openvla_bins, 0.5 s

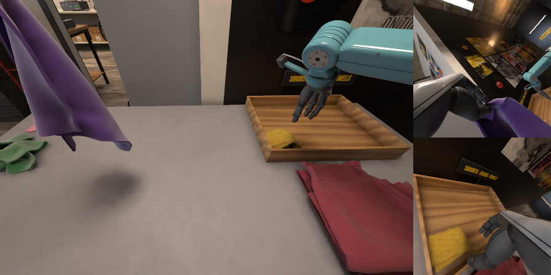R 300 -68 504, -11 77 63, 85 -26 46, 54, tips 15 12 124, 21 81 125, 4 82 125. L -253 -186 171, 58 13 81, -48 85 20, 2, tips 15 -37 124, 21 -54 127, 4 -54 126. Base. Head 0 43. Camera 1280, 0 -73 -68

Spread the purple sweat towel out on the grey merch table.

103 138 101 142 102 79 144 128 128 128 128 128 128 128 128 128 128 128 128 128 128 128 0 128 128 128 128 128 128 128 128 128 128 128 128 128 128
